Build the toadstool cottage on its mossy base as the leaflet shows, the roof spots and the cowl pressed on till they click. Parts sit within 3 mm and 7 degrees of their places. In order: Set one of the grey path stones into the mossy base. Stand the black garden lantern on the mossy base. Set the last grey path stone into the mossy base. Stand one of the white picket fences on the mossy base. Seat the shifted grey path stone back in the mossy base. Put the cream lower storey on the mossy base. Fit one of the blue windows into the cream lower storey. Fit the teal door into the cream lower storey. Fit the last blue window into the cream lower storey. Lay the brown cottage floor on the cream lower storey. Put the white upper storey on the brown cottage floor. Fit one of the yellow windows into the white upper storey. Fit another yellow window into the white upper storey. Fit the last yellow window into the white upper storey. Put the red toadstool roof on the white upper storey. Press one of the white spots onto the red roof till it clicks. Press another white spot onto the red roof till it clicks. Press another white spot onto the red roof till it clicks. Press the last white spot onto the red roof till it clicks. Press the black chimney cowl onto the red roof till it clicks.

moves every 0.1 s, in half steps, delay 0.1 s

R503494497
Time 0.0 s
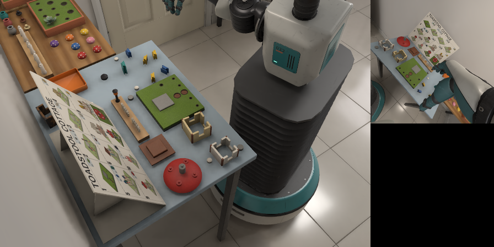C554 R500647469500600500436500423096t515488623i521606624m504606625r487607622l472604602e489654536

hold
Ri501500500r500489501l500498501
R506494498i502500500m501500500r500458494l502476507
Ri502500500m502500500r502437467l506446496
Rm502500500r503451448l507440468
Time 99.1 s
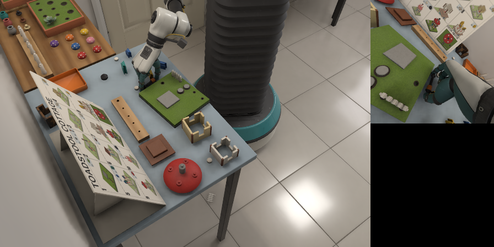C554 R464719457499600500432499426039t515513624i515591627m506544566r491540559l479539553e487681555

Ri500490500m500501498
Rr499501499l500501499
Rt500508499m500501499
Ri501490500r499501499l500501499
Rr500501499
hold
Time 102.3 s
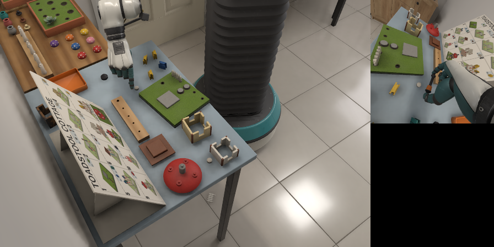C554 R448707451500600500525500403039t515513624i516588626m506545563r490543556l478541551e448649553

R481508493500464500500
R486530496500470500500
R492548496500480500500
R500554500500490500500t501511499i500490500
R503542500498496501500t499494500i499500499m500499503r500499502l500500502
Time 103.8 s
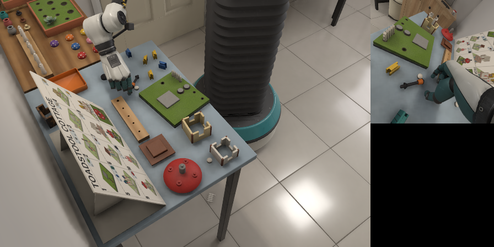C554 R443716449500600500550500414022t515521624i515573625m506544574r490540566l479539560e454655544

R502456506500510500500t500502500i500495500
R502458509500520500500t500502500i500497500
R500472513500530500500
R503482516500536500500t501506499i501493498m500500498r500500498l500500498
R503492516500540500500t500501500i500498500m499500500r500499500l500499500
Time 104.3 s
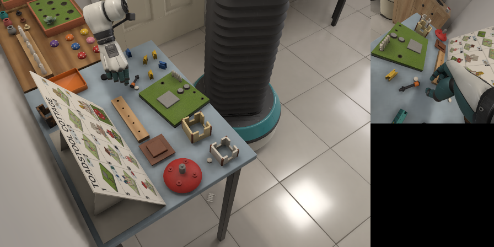C554 R443707451500600500541500409012t515527624i515565626m506544574r490540566l479539560e448648550

R503494516500540500500t500504499i500495499m500500499r500500499l500500499
R503494516500540500500t500499500i500501500m500500501r500500501l500500501
R503494516500540500500t500499501i499503501
R503494516500540500500i499504501
R503494516500540500500
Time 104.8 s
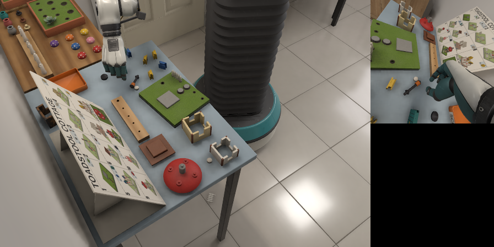C554 R444706454500600500509500400008t515530624i516562625m506544574r490540566l479539560e444642558

R503494516500542500500
R503494516500542500500
R503494516500542500500
R501494517500540500500
R503494516500540500500
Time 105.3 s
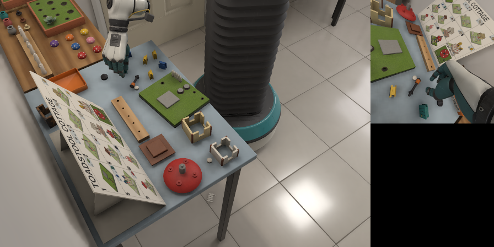C554 R444705458500600500475500403010t515529625i515564626m506544574r490540566l479539560e444642562

R503496516501540502500
R503496516501540502500
R502494514500540500500
R502494514500540500500
R502494514500540500500
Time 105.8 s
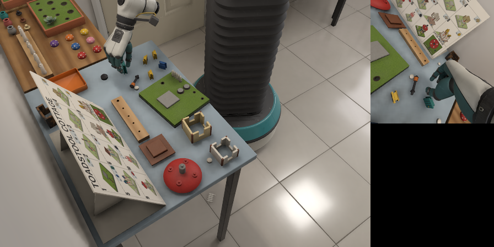C554 R444705462500600500444500417010t515529625i515564626m506544574r490540566l479539560e448649564

R504496515501540502500
R504494515501540502500
R504494515502540499500
R502494514500540500500
R502496514500540500500
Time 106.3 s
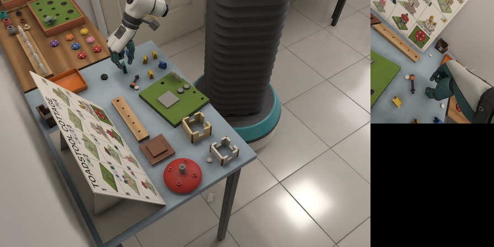C554 R444704466500600500420500440010t515529625i515564626m506544574r490540566l479539560e456659562

R503496516501540502500
R503494513501538502500
R503494513501534502500
R502496512500528500500
R502496509500522500500
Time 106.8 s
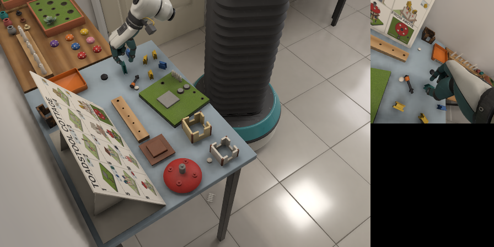C554 R444703469500600499405500469010t515529625i515564626m506544574r490540566l479539560e465668558

hold
R501498502502506499500
hold
R503496500501500502500
hold
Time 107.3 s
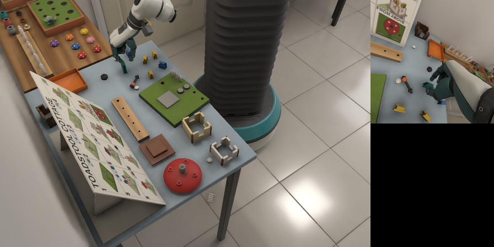C554 R444703471501600500402501479010t515529625i515564626m506544574r490540566l479539560e467670556

hold
hold
R502498499 B501501499
B506504494
B513510487
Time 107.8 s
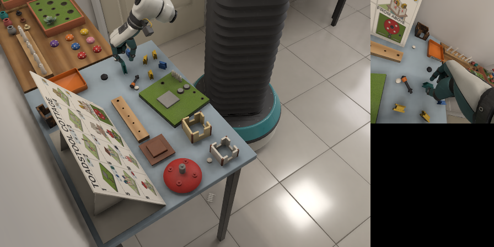C554 R444703471500600500402500479010t515529625i515564626m506544574r490540566l479539560e468670556

R505498496500500500500 B522515480
B529520473
B536525467
B541529461
B546531457
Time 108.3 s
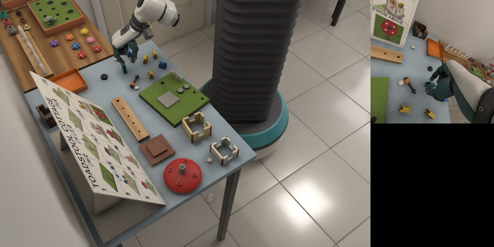C554 R446703468500600500401500488010t515529625i515564626m506544574r490540566l479539560e476671551

B550533453
B554536450
B554536449
B556537447
B555536448
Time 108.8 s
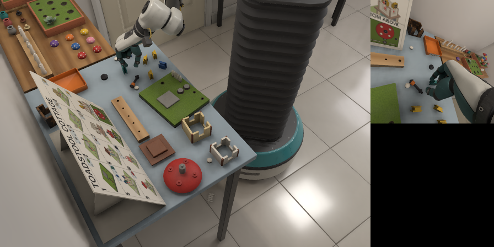C554 R449703464500600500400500503010t515529625i515564626m506544574r490540566l479539560e493670541

R500498500 B553536450
B550534453
B545530458
B541527462
B533523468
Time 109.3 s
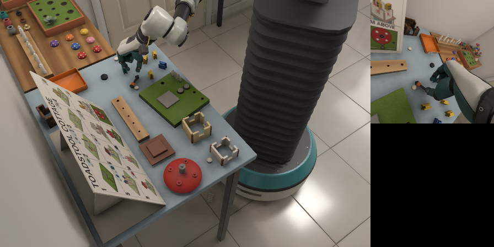C554 R451703458500600500402500522010t515529625i515564626m506544574r490540566l479539560e507670527

B527519474
B520514481
B512509488
hold
hold
